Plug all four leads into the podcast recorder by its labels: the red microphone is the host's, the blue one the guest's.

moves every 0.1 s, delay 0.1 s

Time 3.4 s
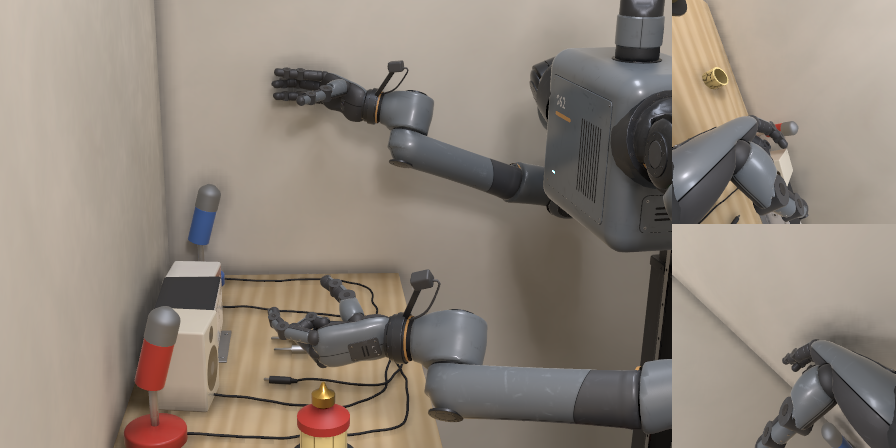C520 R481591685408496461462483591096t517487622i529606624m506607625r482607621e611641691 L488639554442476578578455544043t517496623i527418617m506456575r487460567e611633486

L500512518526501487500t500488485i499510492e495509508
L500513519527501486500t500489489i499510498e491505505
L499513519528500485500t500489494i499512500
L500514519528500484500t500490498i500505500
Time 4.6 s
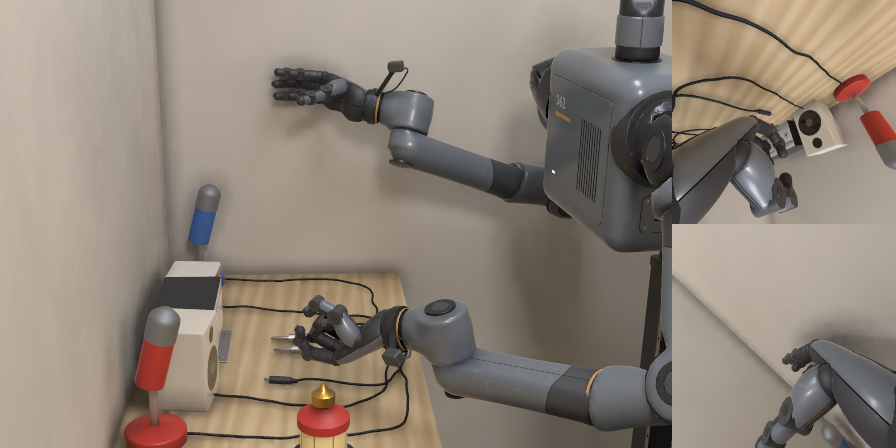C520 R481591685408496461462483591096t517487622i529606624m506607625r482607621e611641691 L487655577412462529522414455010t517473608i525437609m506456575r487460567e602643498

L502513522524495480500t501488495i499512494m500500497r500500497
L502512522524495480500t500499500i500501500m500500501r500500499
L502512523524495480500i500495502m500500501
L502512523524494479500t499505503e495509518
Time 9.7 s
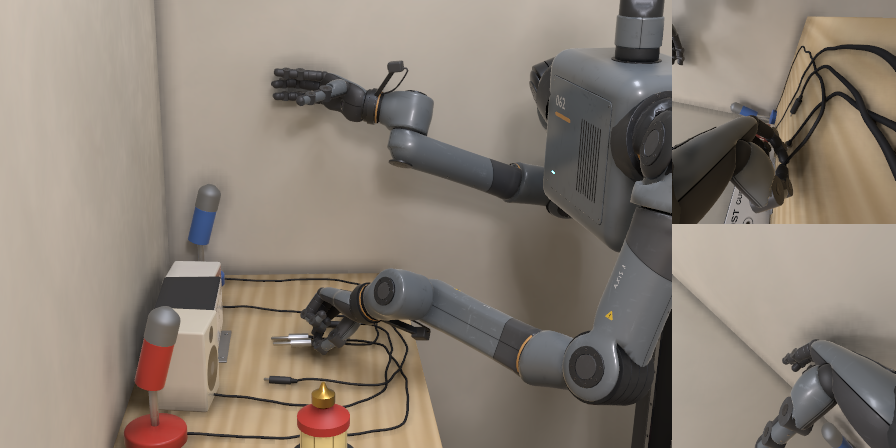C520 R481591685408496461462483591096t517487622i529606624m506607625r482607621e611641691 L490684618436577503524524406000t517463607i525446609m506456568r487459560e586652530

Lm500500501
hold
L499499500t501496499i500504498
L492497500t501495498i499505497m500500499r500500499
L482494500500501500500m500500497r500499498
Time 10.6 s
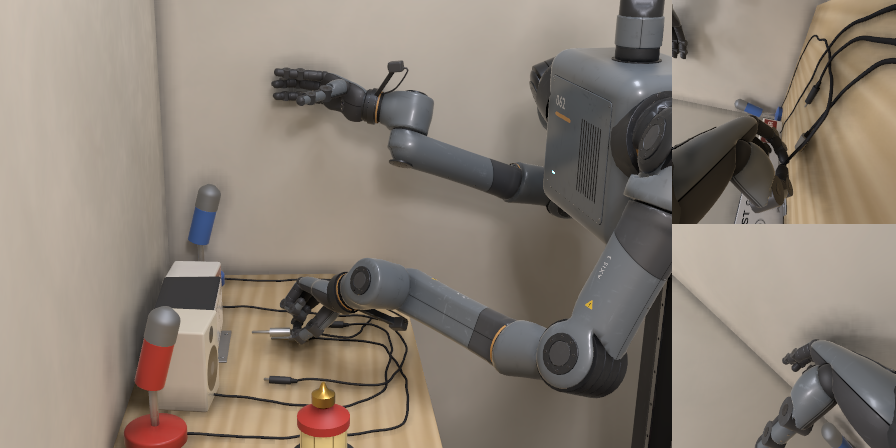C520 R481591685408496461462483591096t517487622i529606624m506607625r482607621e611641691 L478679619436576504522524406000t517463607i525446609m506456565r487458558e574647531

L481498499500501500500
L485499499
L491500499
hold
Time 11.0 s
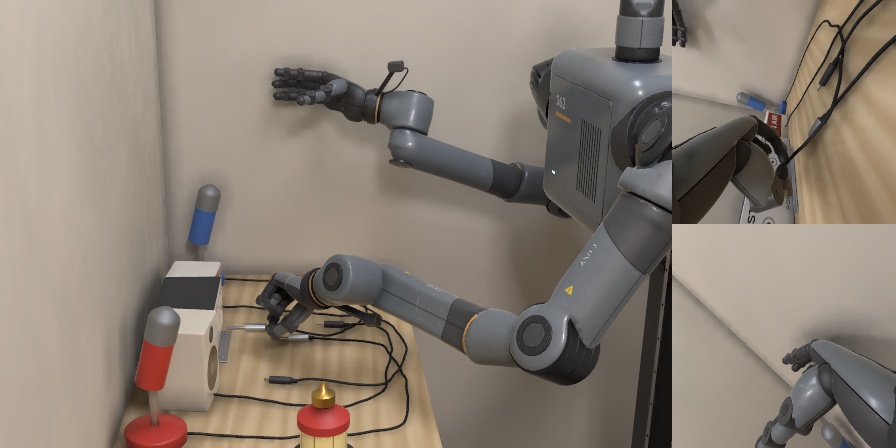C520 R481591685408496461462483591096t517487622i529606624m506607625r482607621e611641691 L470679619436576505521524405000t516463607i525446610m506455564r486458557e568644532

hold
hold
hold
hold
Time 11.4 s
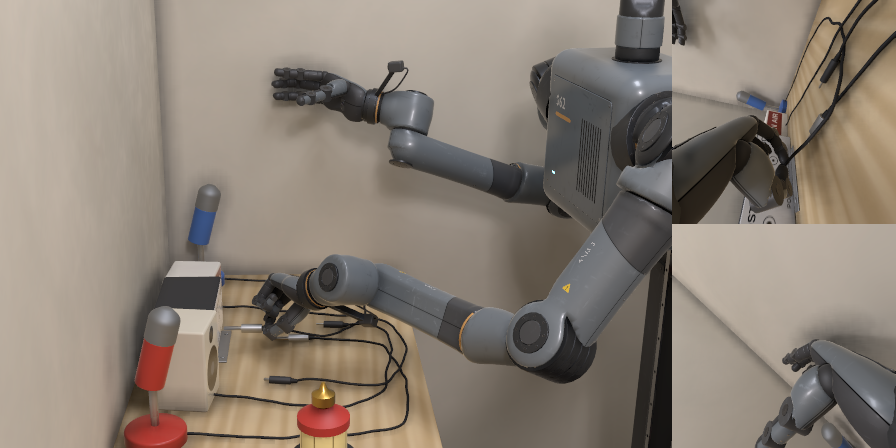C520 R481591685408496461462483591096t517487622i529606624m506607625r482607621e611641691 L470679619436576505521524405000t516463607i525446610m506455564r486458557e568644532

hold
L497500500500498500500
L493500500500497500500
L492500500
L491500499500499500500
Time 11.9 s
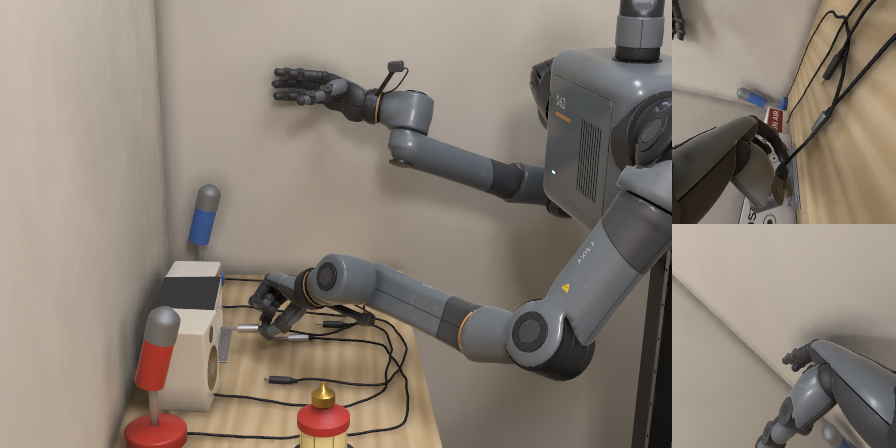C520 R481591685408496461462483591096t517487622i529606624m506607625r482607621e611641691 L468679619436576503524524406000t516463607i525446610m506455564r486458557e567644534

L489499499
L487499500
L489499500
L491499499t502494498
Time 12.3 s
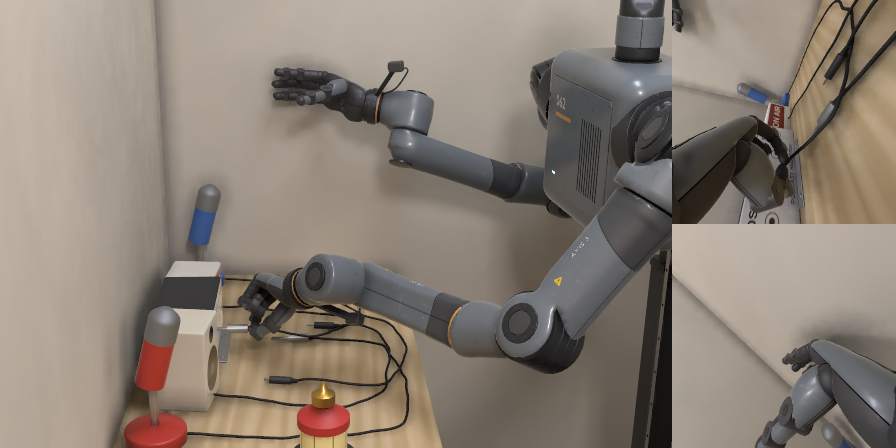C520 R481591685408496461462483591096t517487622i529606624m506607625r482607621e611641691 L463678619436577503524524406000t516463607i525446610m506455564r486458557e564642535

L492501498t502493497i500507496
L492501498t502492497i500508495
L491500498t501491496i499509494
L489500498t501490496i499510494
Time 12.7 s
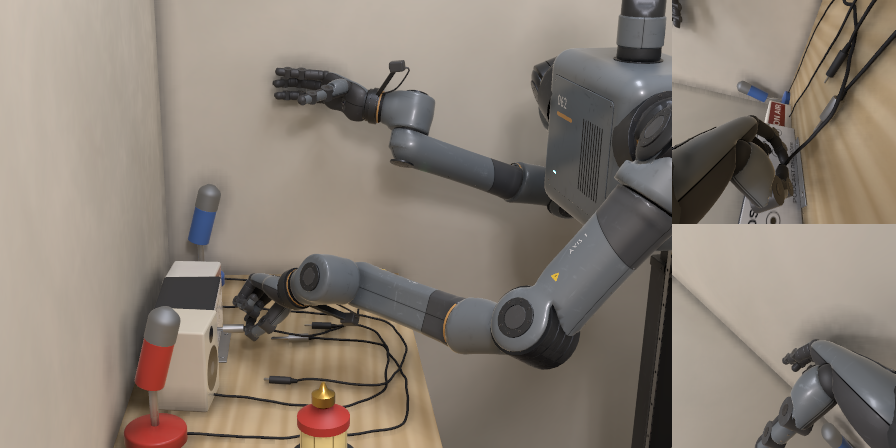C520 R482591685408496461462483591096t517487622i529606624m506607625r482607621e611641691 L462679619436577503524524406000t517463607i525446609m506455564r486458557e563641536

L487501498t502489495i499511493
L486501497
L488502497
L490501497
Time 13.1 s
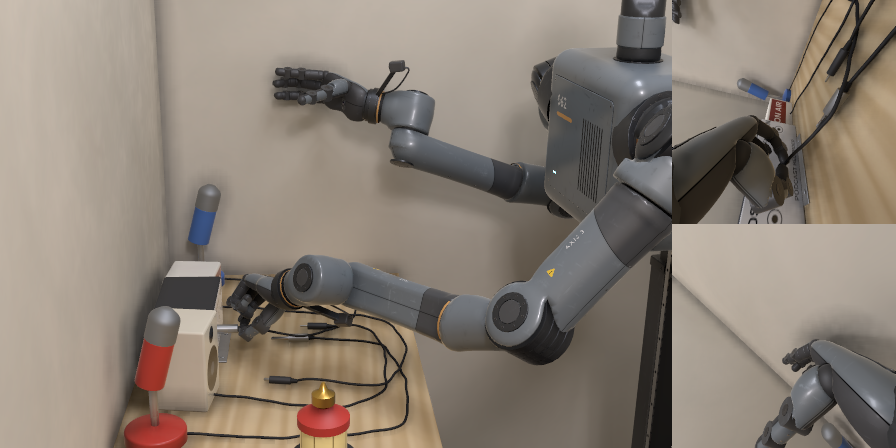C520 R481591685408496461462483591096t517487622i529606624m506607625r482607621e611641691 L459679619436577503524524406000t517463606i525446609m506455564r486458557e561639536

L495500499
L499500500
L501499500
L502499501
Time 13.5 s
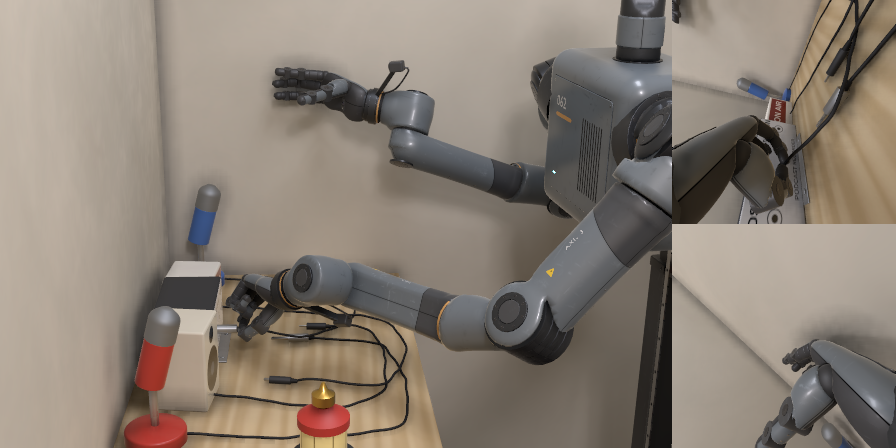C520 R481591685408496461462483591096t517487622i529606624m506607625r482607621e611641691 L460679619436576503524524406000t517462606i525446610m506455564r486458557e562640536

L502499501
Lt502491497i499509494r500499499
Lt502492497i499508495
Lt502493497i500507495
Lt502495498i500506496
Lt502498498i500502497m500500502r500501502
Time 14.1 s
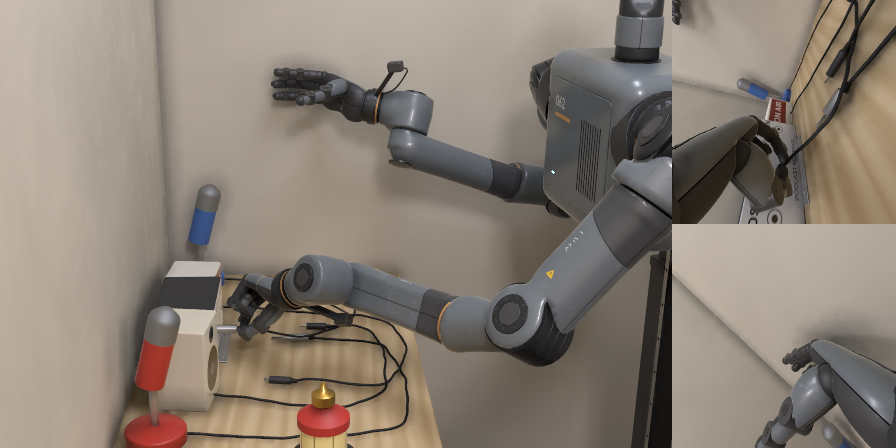C520 R481591685408496461462483591096t517487622i529606624m506607625r482607621e611641691 L460679619436576503524524406000t516462607i524447610m506455564r486457556e562640536

Lt501503500i500496499m500500506r500501505
Lt501506500i501492499m500501510r500502509
Lt501506500i501492500m500501508r500501507
Lt501505501m500500505r500501505
Lt500502501m500500503r500501503
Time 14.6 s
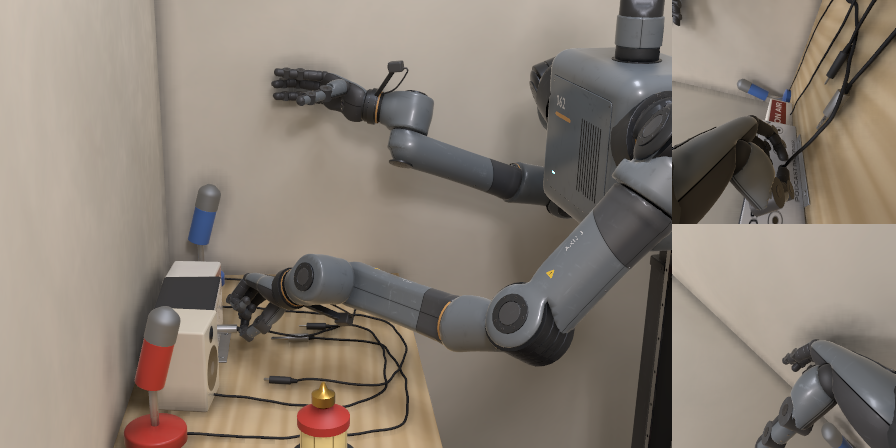C520 R481591685408496461462483591096t517487622i529606624m506607625r482607621e611641691 L460679619436576503524524406004t517468607i525439609m506456573r487459564e562640536

L500500499
L501499499t500501500i500499500m500500501
L505491500
L511483501
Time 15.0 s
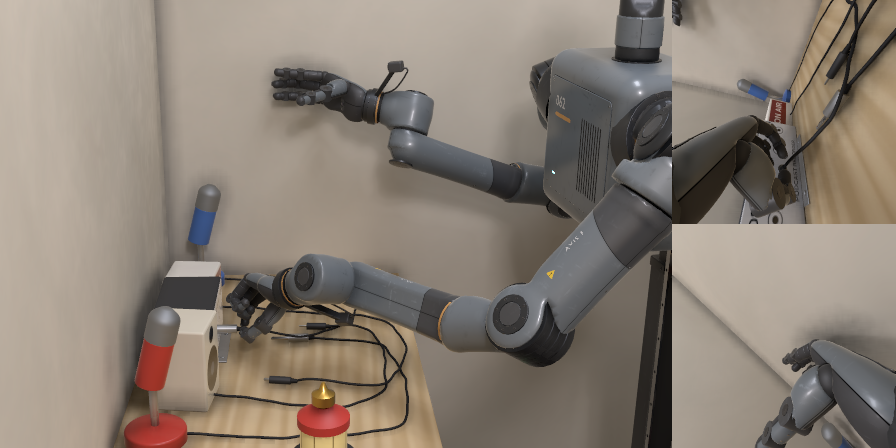C520 R481591685408496461462483591096t517487622i529606624m506607625r482607621e611641691 L461678619436577503524524406006t517470608i525438609m506456575r487460567e562640536

L519483503
L526487507500500499500
L535496513
L541505517500499499500
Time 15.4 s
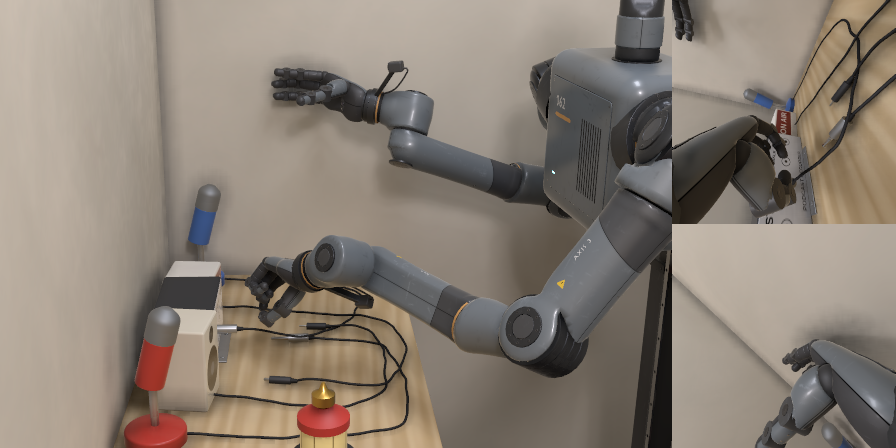C520 R481591685408496461462483591096t517487622i529606624m506607625r482607621e611641691 L472672622436577503524524406007t517470608i525437609m506456575r487460567e568644533

L543509518
L540509517500499499500
L531507513
L522505510
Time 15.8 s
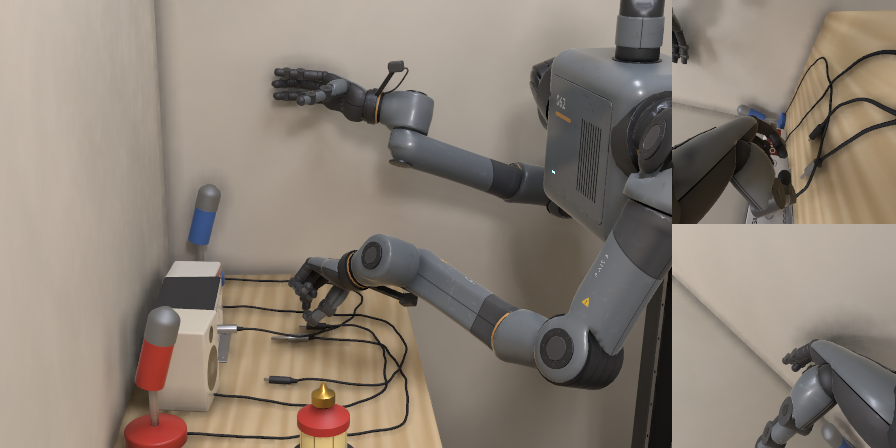C520 R481591685408496461462483591096t517487622i529606624m506607625r482607621e611641691 L489675629437578502526524407007t517470608i525437609m506456575r487460567e580651537

L511503505500500499500
hold
hold
hold
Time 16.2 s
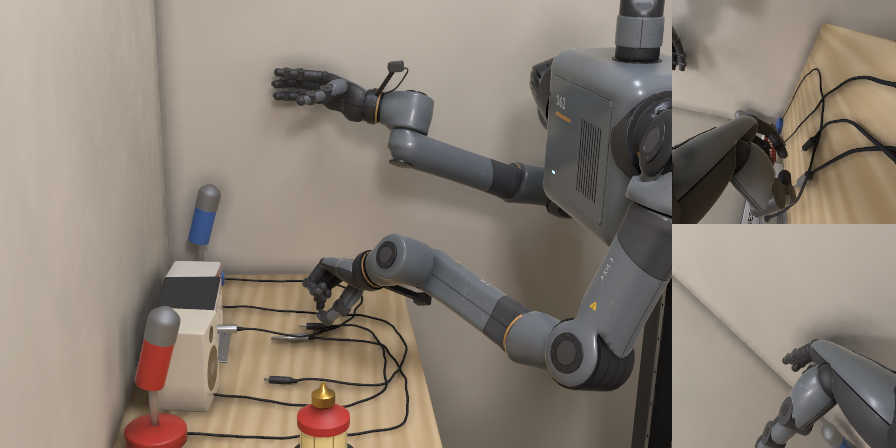C520 R481591685408496461462483591096t517487622i529606624m506607625r482607621e611641691 L492676630438578502527524407007t517470608i525437609m506456575r487460567e582652538

hold
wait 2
L490507499
L480514498
L476518498
